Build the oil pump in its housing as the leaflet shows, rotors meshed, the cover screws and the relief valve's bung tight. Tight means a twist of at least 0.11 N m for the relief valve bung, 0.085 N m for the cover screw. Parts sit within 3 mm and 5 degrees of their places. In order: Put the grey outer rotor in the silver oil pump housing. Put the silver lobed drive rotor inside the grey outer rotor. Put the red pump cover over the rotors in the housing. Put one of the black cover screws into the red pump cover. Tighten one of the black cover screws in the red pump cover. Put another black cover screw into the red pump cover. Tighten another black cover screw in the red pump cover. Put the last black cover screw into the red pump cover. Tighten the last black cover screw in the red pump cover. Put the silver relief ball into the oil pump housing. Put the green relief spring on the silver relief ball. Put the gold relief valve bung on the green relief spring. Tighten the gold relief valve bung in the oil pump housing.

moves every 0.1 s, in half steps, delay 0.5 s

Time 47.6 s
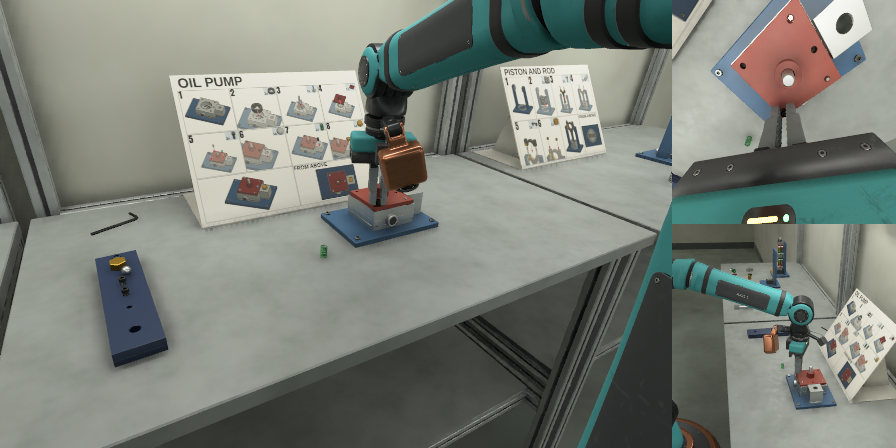C526 R524574427500600500600500500008

R499498498501636502500
R499498498503636501500
R499498498501636502500
R499498498502638499500
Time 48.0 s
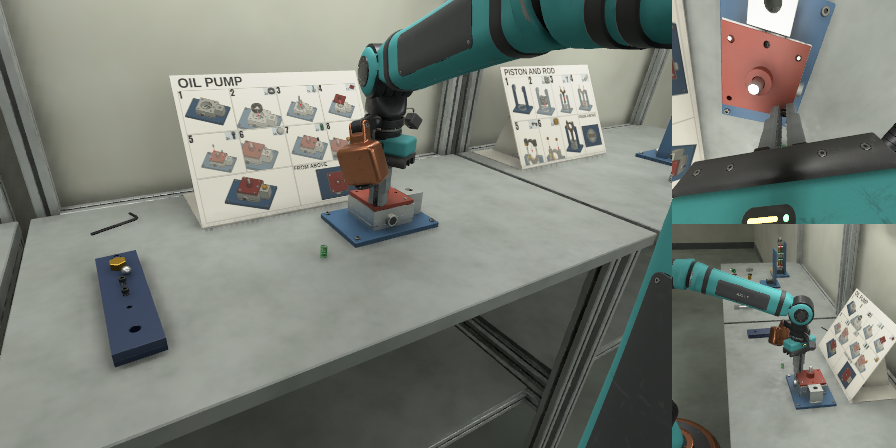C526 R524574427500600500570499429008

R499500498500638500500
R499500498502638499500
R499500498502636499500
R499500498502636499500
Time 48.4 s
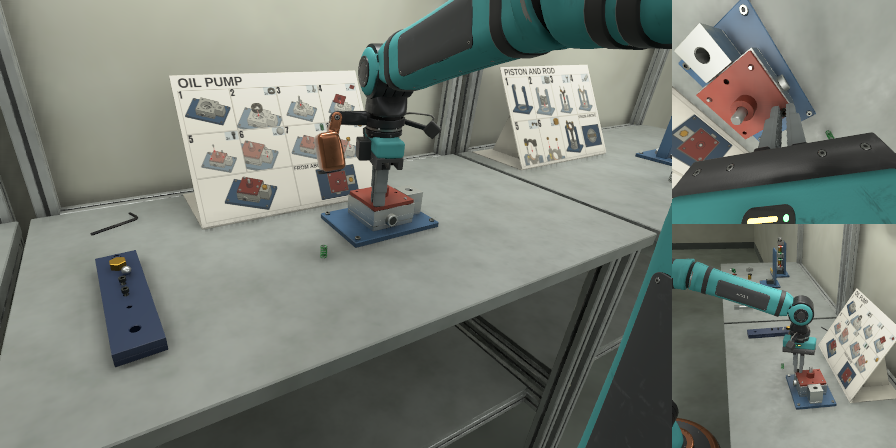C526 R524574427500600500495500400008

R499500498502636499500
R499500498502638499500
R499500498502638499500
R499500498500636500500
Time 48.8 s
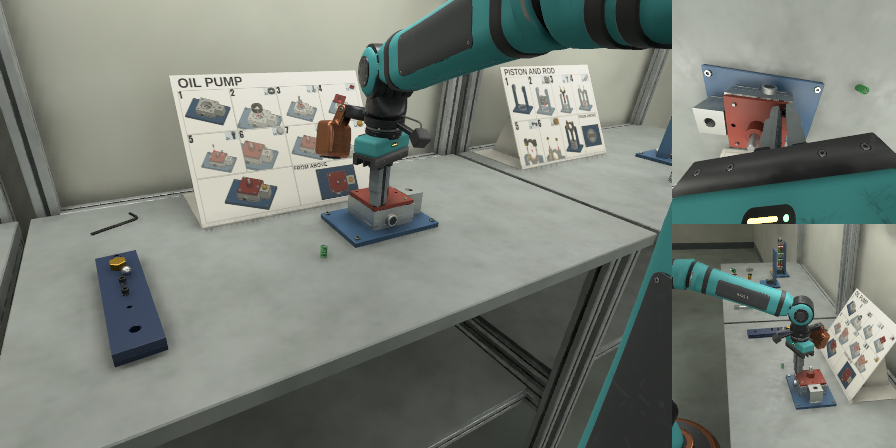C526 R524574427500600500422500437008

R499500498500636500500
R499500498500636500500
R499500498500638500500
R499500498500638500500
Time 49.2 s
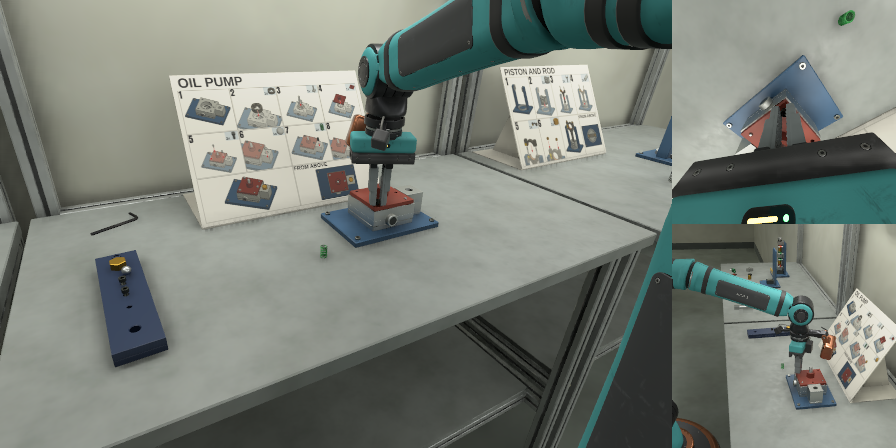C526 R524574427500600500401500515008

R499500498500636500500
R499500498500636500500
R499500498500636500500
R499500498500638500500
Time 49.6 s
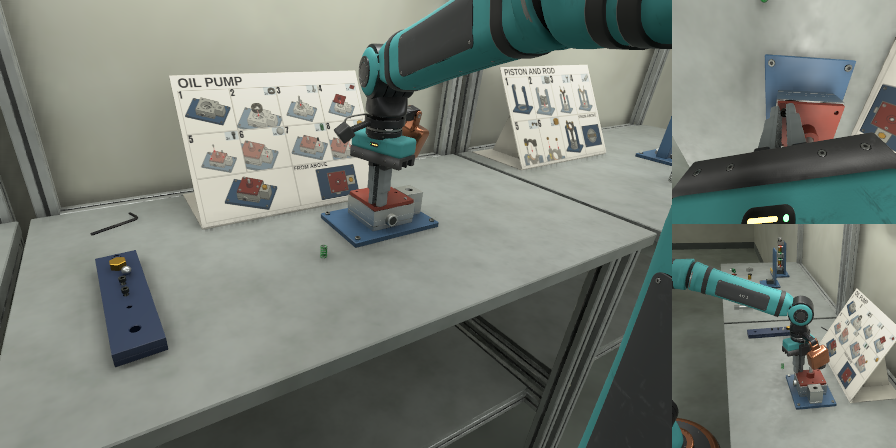C526 R524574427500600500444500583008

R499500498500638500500
R499500498500630500500
R499500498500590500500
R499500498500540500510
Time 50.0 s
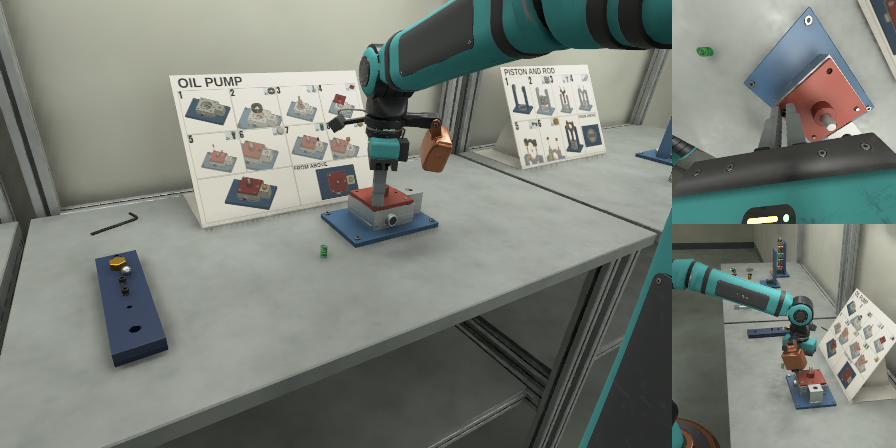C526 R524574427500600500524500597008

R499500498500468500507
R501498497500412500500
R501496497500376500500
R501496497500364500500
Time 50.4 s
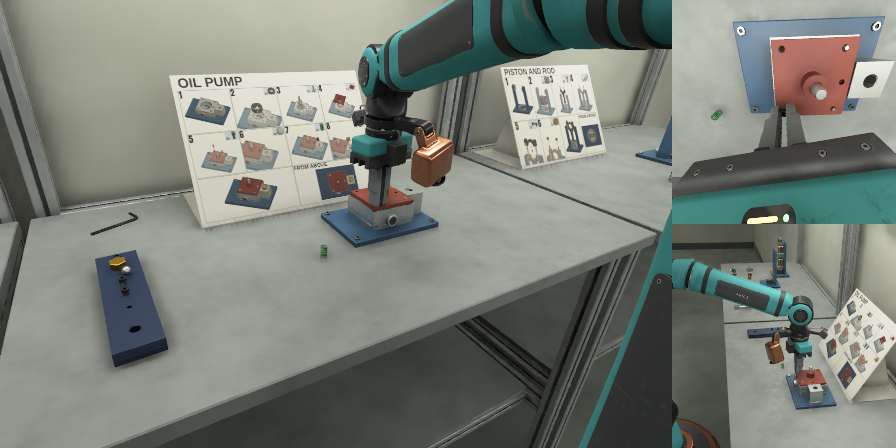C526 R524574427500600500585500553008

R499496498500362500500
R501498497500362500500
R501498496500362500500
R501498496500362500500
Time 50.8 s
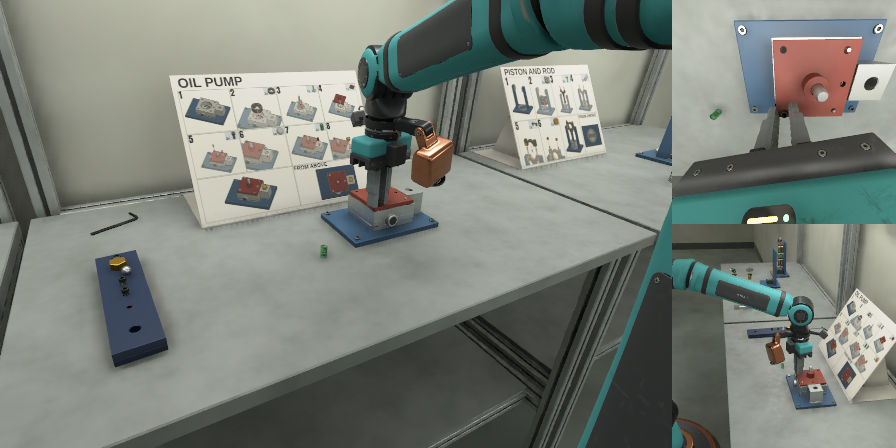C526 R524574427500600500560500580015

R499496496500364500500
R499496498501364502500
R501496497501364502500
R501498497503362501500
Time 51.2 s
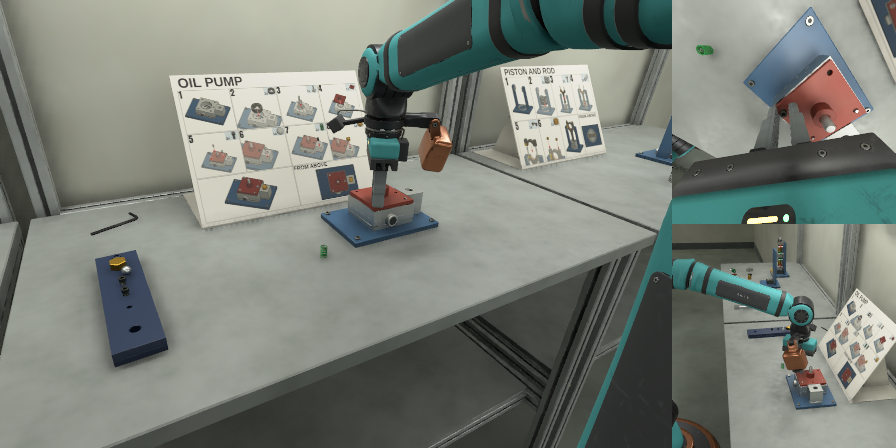C526 R524574427500600499481501598015

R501498497502362499500
R499498498502362499500
R499496498500364500500
R501496497500364500500
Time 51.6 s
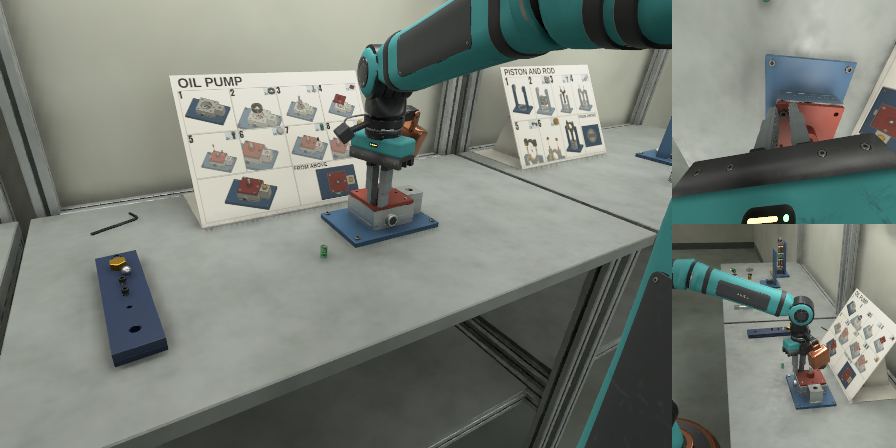C526 R524574427500600499415500552015

R501496497500364500500
R501498497500364500500
R499498498498362501500
R499498498498362501500
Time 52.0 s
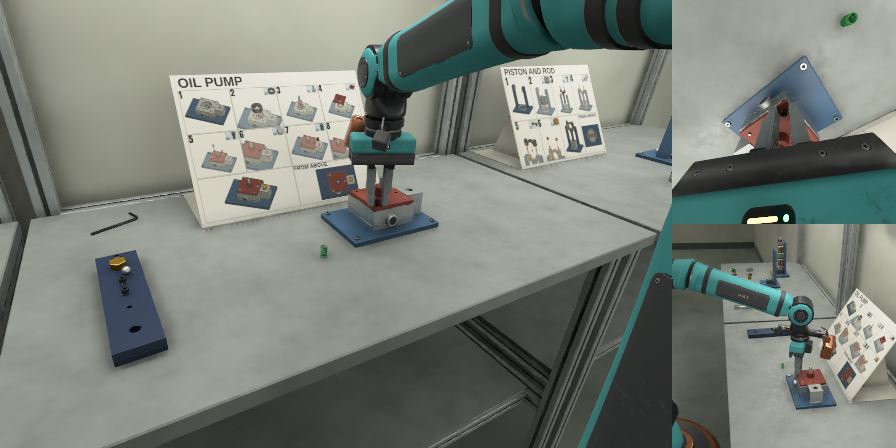C526 R524574427501600500404501471015

R499496498498362501500
R501496497501364502500
R501496497501364502500
R501498497500364500500
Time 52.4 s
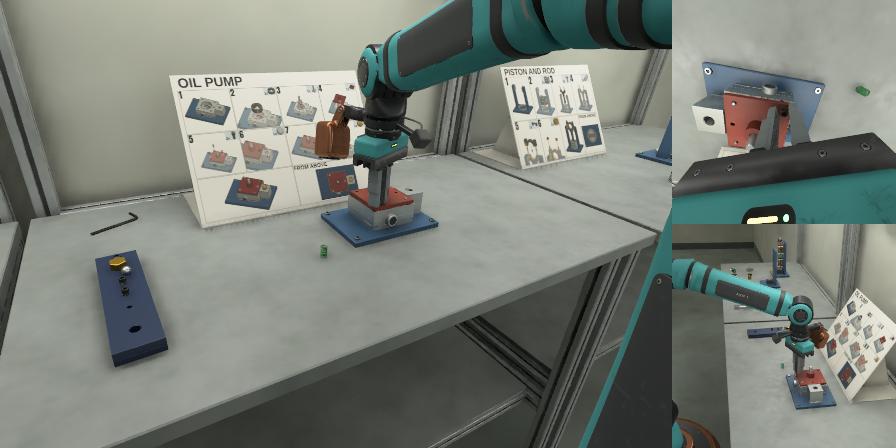C526 R524574427501600500456501410015

R499498498500364500500
R499498498499362498500
R499496498500362500500
R501496497500370500500
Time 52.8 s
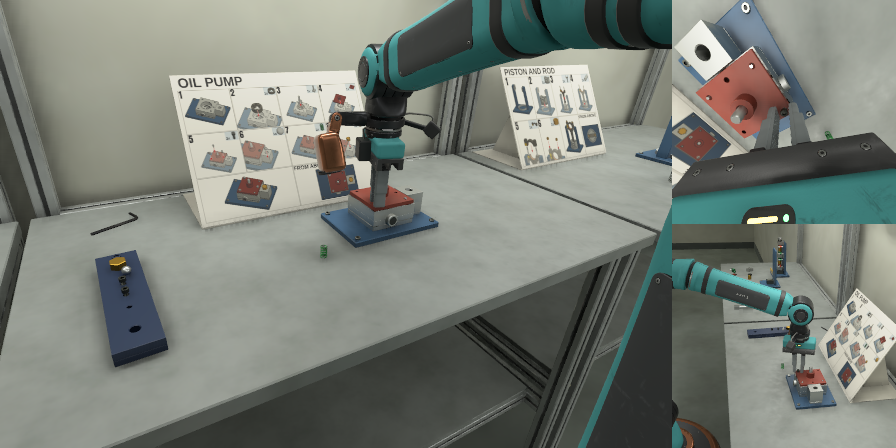C526 R524574427500600500537500407015

R501498497500410500500
R501498497
hold
R499496498500498500500
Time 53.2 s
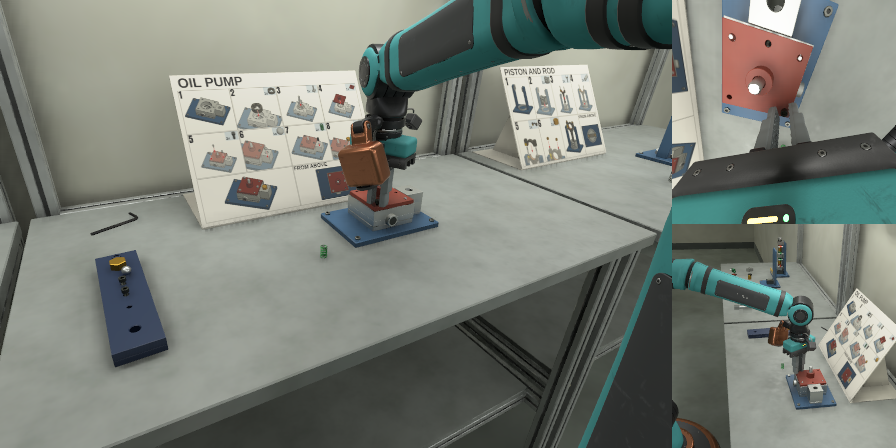C526 R524574427500600500594500466015

hold
hold
R501498497500546500485
R501498497500594500500
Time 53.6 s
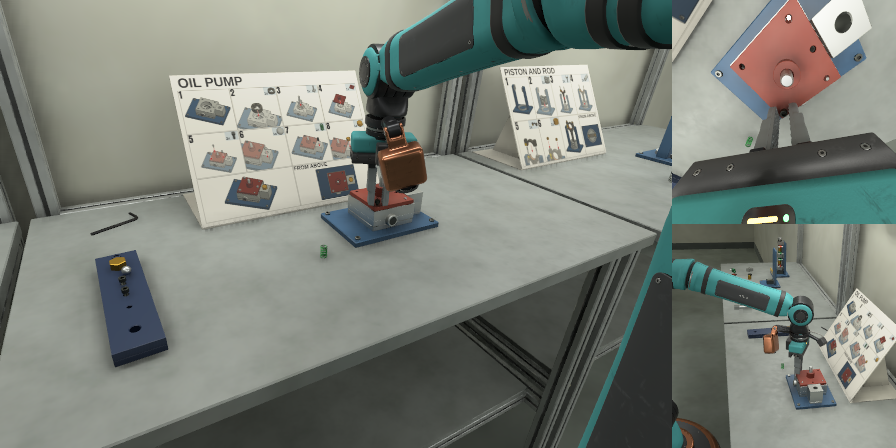C526 R524574427500600500600500505015

R501498497500628500500
R499498498500636500500
R499498498500636500500
R499498498500638500500
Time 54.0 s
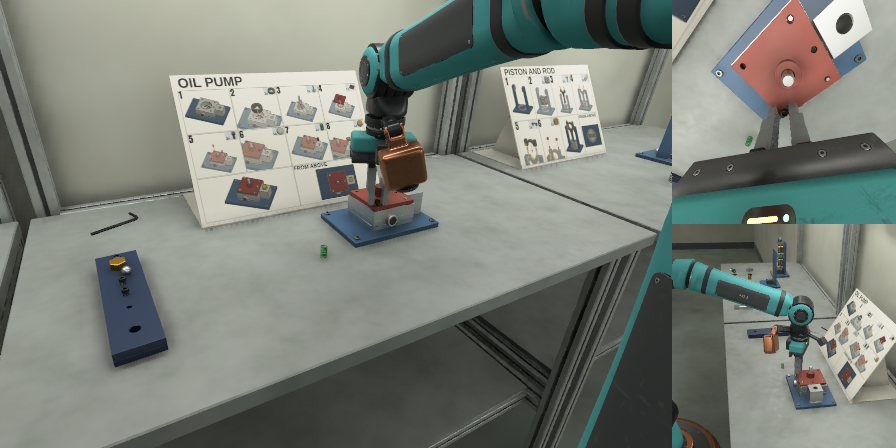C526 R524574427500600500600500500012

R499498498500638500500
R499498498500638500500
R499498498500636500500
R499498498502636499500
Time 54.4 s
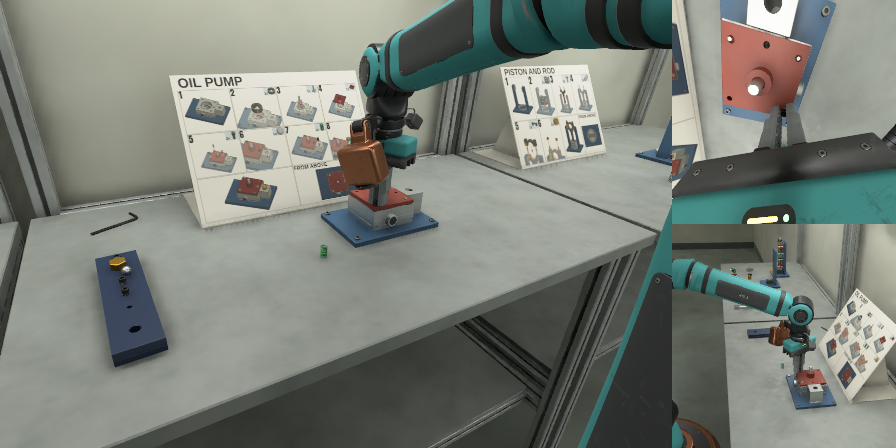C526 R524574427500600500570500429009

R499498498502636499500
R499498498502638499500
R499498498502638499500
R499498498502636499500
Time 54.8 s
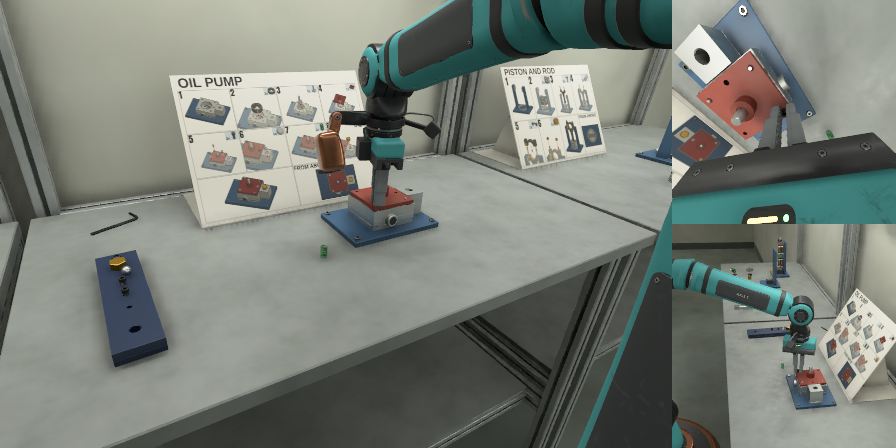C526 R524574427500600499494499400009

R499498498502636499500
R499498498502636499500
R499498498502638499500
R499498498500638500500
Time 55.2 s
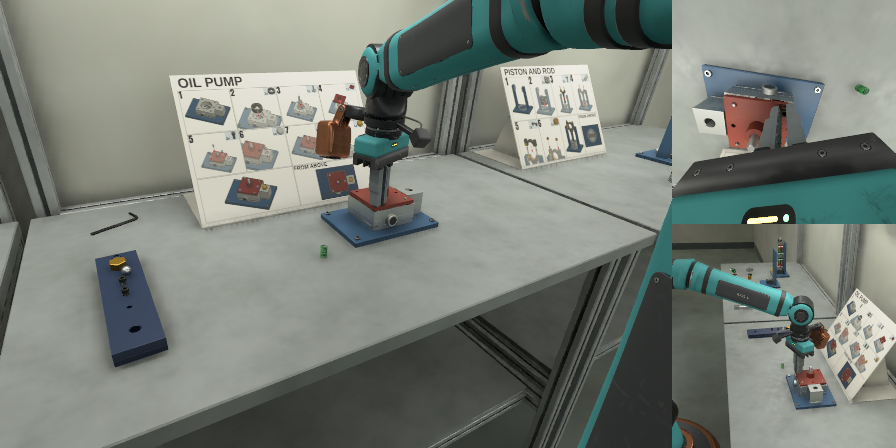C526 R524574427500600499422500437009

R499500498500638500500
R499500498500636500500
R499500498500636500500
R499500498500636500500
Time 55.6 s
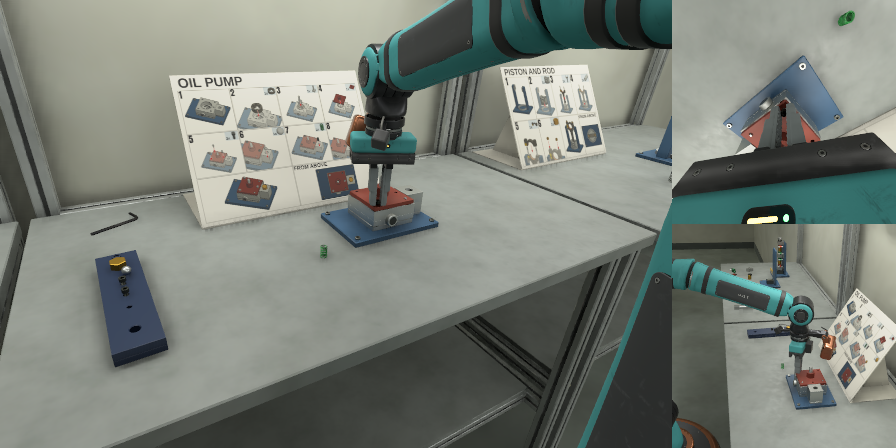C526 R524574427500600499401500515009

R501500497499636498500
R501500497499636498500
R501500497499638498500
R501500497500638500500
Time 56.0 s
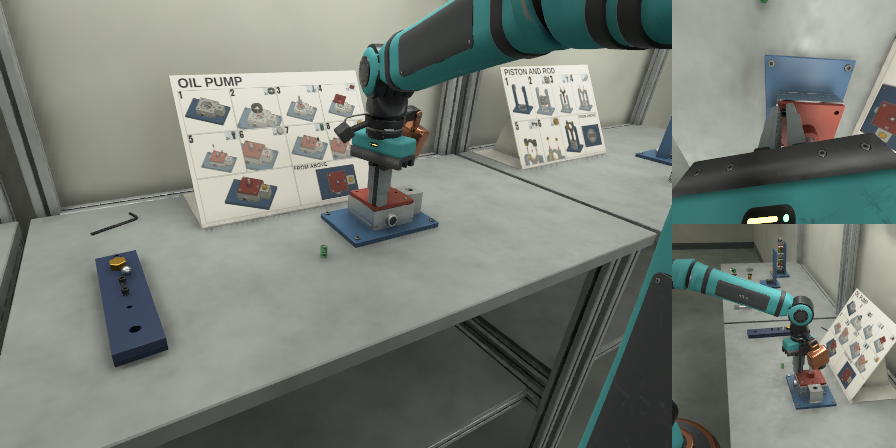C526 R524574427499600500445500583009

R501500497500638500500
R501500497500628500500
R501500497498590501500
R501500497498540501510
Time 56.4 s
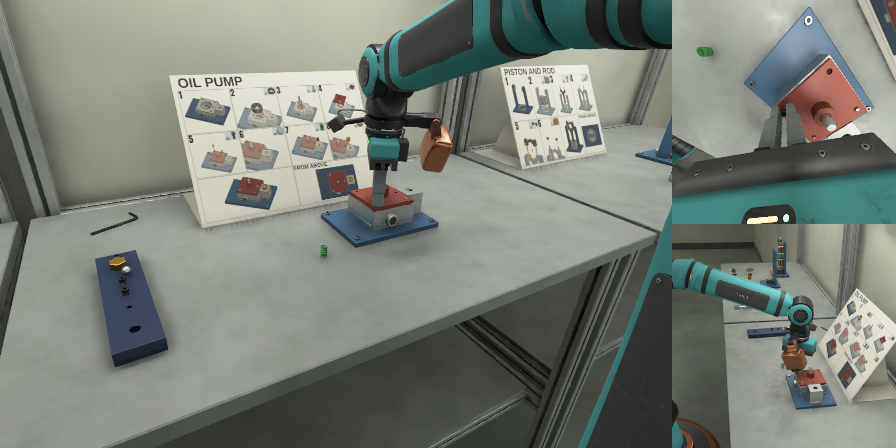C526 R524574427500600500524500597009

R501500497500468500506
R499498498500412500500
R499496496500376500500
R499496498500364500500
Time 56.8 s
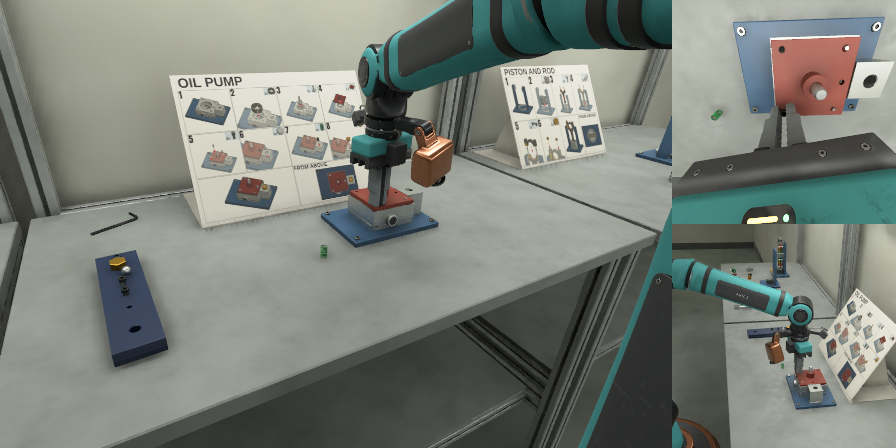C526 R524574427500600500584500554009

R501496497500362500500
R501496497500362500500
R501498497500364500500
R499498496503364501500
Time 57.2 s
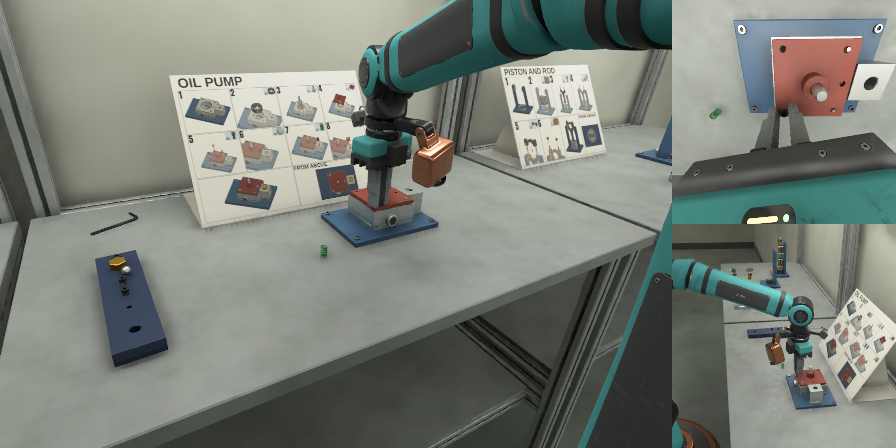C526 R524574427500600500560500580015

R499498498503364501500
R499496496501362502500
R501496497500362500500
R501498497500362500500
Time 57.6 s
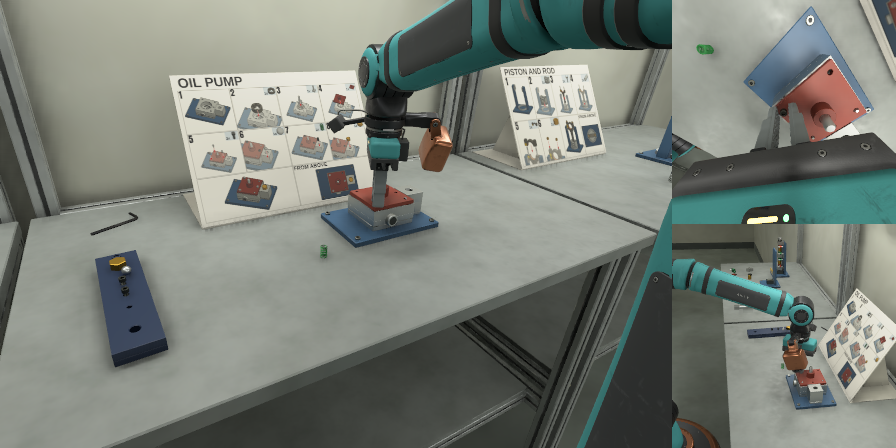C526 R524574427500600499481501598015

R501498497503364501500
R501498497501364502500
R501496497501364502500
R499496498500362500500
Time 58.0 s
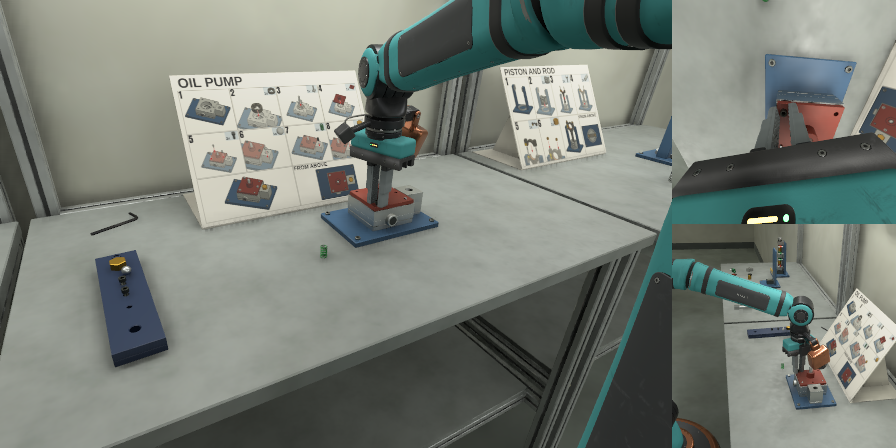C526 R524574427500600499414500552015

R499496498500362500500
R499496498500362500500
R501498497500364500500
R501498497501364502500
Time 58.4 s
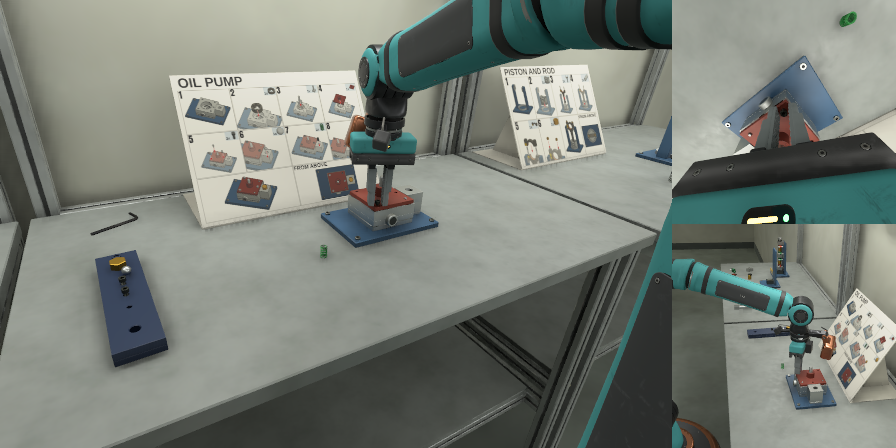C526 R524574427500600500404500472015

R501498497501364502500
R499496498500364500500
R499496498500362500500
R499496498500362500500
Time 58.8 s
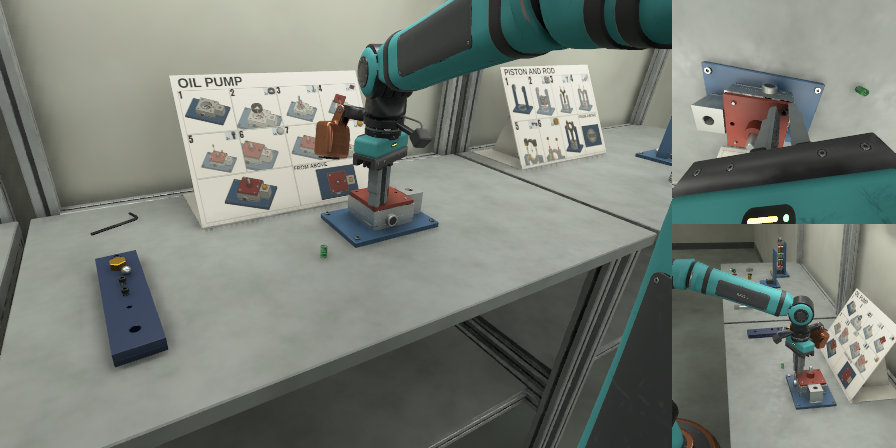C526 R524574427500600500457500410015

R501498497500362500500
R501498497500364500500
R501498497500364500500
R499498498500372500500
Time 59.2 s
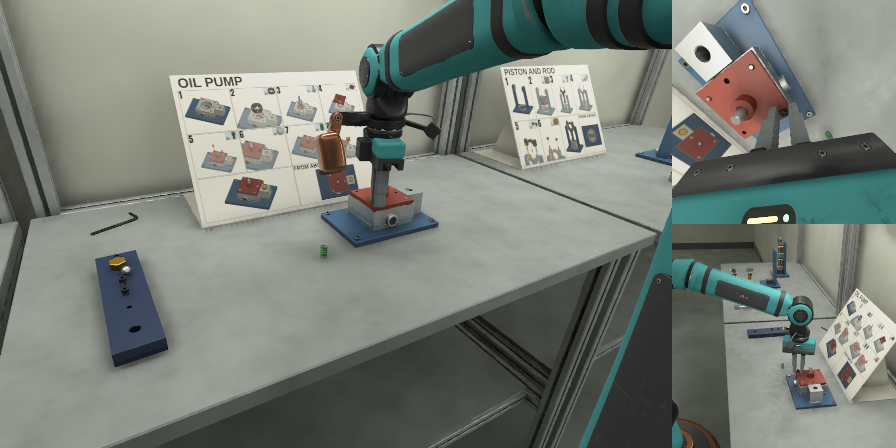C526 R524574427500600500537500407015

R499498498500410500500
R499498498499454498500
hold
R501496497502498499500
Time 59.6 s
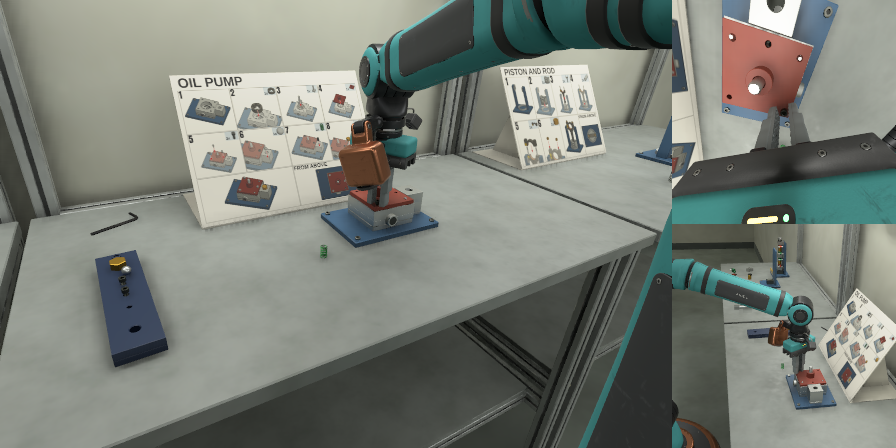C526 R524574427499600500594500465015

hold
R501496496
R499498496500508500485
R499498498500546500500
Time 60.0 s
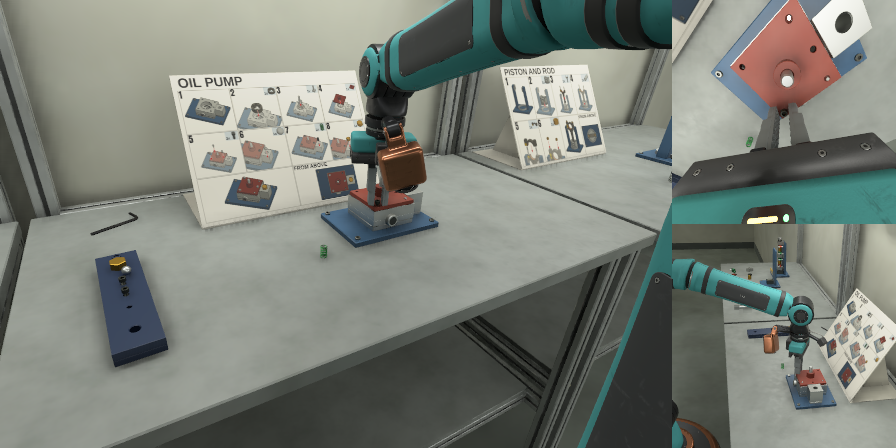C526 R524574427500600499600500505015

R499498498500590500500
R499498498500624500500
R499498498500636500500
R499498498500638500500
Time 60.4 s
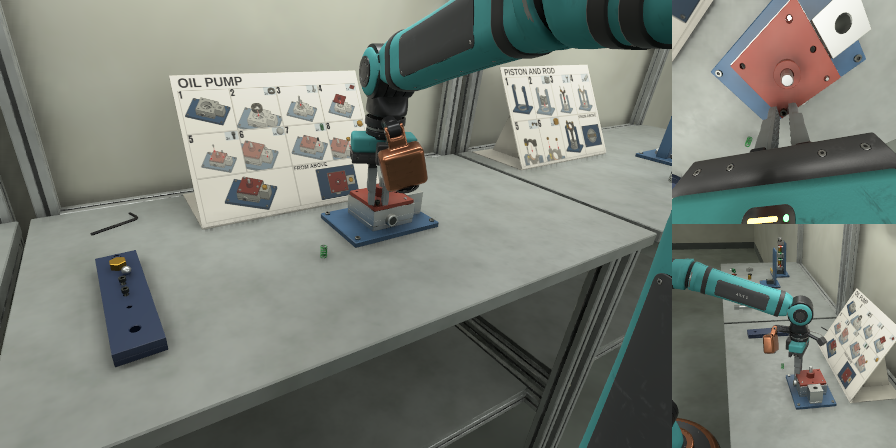C526 R524574427500600500600500504011

R499498498500636500500
R499498498501636502500
R501498497501636502500
R501498497501638502500
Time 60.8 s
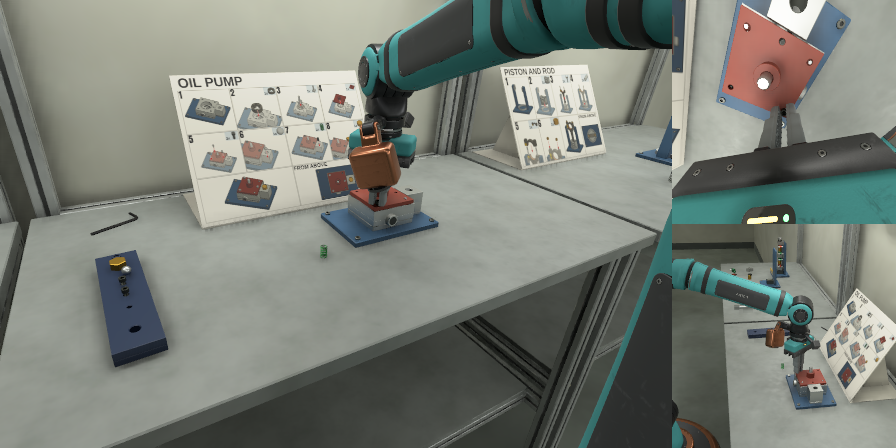C526 R524574427500600500583500444009

R501498497500638500500
R501498497502638499500
R501498497502636499500
R501498497502636499500
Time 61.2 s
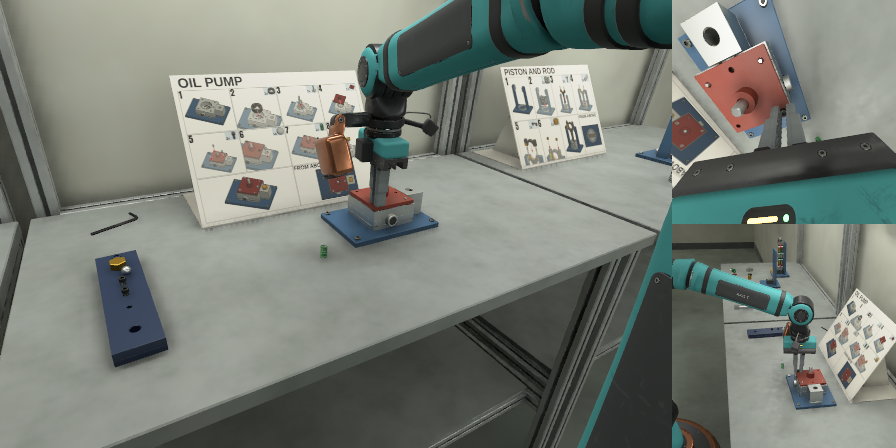C526 R524574427500600500515500401009

R501498497500636500500
R499498498500636500500
R499498498499636498500
R499498498499638498500
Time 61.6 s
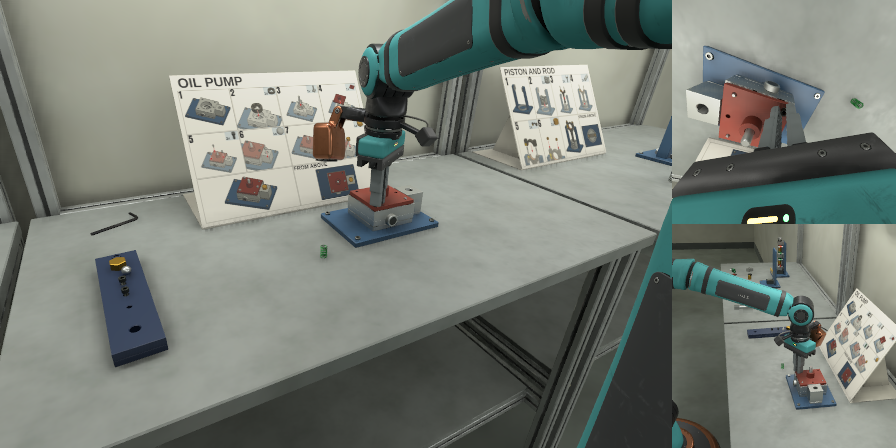C526 R524574427500600500437500423009

R499498498499638498500
R499498498500638500500
R499498498500636500500
R499498498500636500500
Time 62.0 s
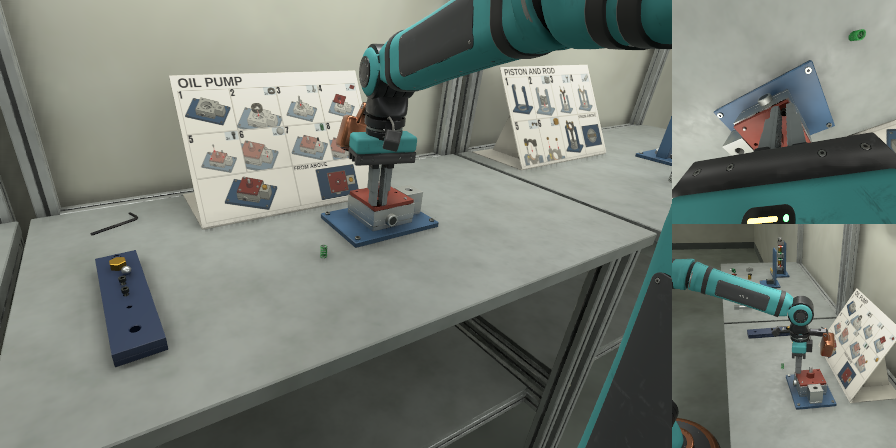C526 R524574427500600500400500494009

R499498498499636498500
R499498498499636498500
R499498498500636500500
R499498498500638500500
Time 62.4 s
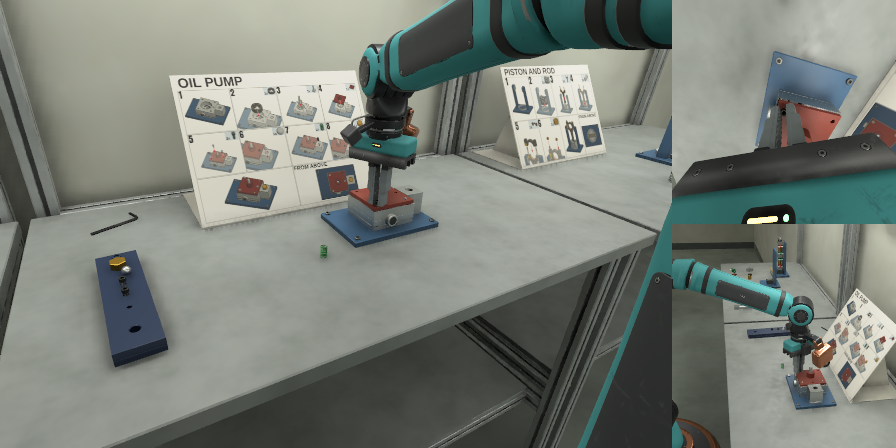C526 R524574427499600500429500570009

R499498498500638500500
R499498498500638500500
R499498498500628500500
R499498498500590500500
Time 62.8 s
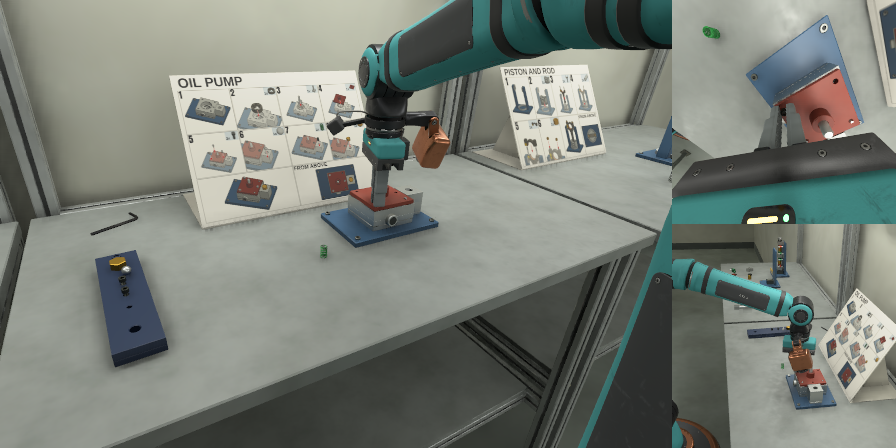C526 R524574427500600500503500600009

R499498498500540500510
R499498498500468500507
R499498498501412502500
R501498497501376502500
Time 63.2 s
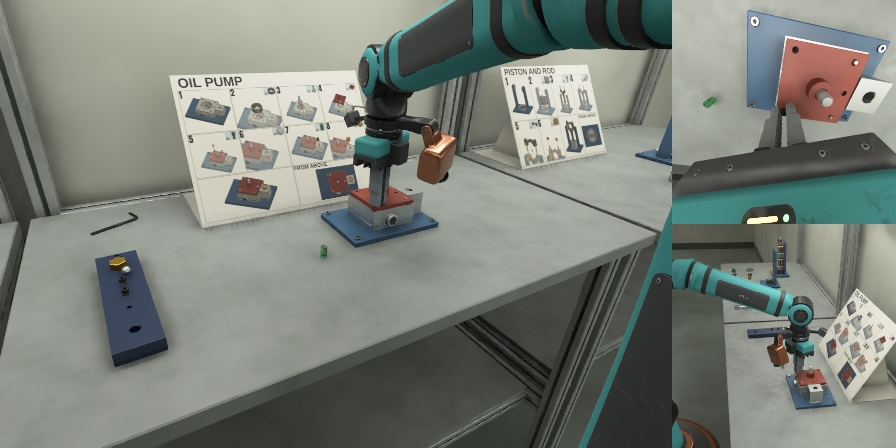C526 R524574427500600500576500565009

R501498497500364500500
R501496497500362500500
R499496498500362500500
R499496498500364500500
